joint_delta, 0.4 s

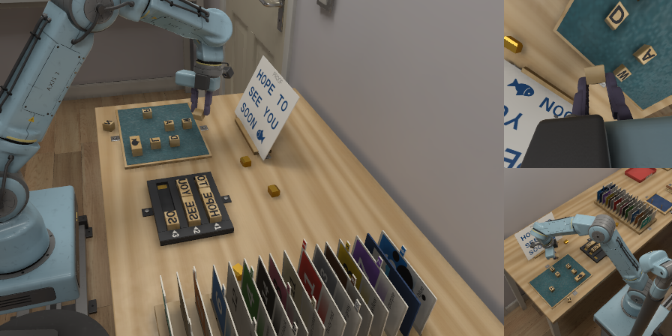R joints -17 31 10 88 -38 88 131, 528 180 77, -14 -19 -97, -81 59 0, 23. Torso joints 373. Camera 302 -829 632, 27 77 -58, 95 -30 5

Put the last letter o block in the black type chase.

R664358530728734193319494
